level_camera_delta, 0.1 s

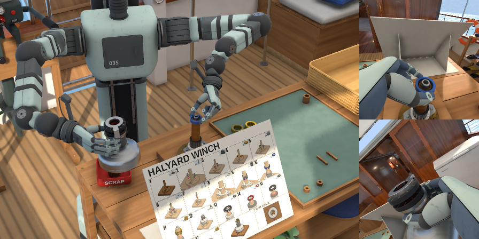R -174 884 1151, 97 7 24, 24 0 -97, 44, tips 12 11 104, 17 67 105, 4 68 105, -11 69 102. L 55 991 1383, -64 60 -48, -60 0 80, 22, tips 13 -16 105, 13 -62 106, 6 -38 55, -8 -35 49. Base. Camera 1172, 0 59 81, 100 0 0

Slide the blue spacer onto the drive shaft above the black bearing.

R500499500500500500485t505538488i499478495m501487497r501494500 L501527501500500500485t500493499i501508499m500500499r500500500
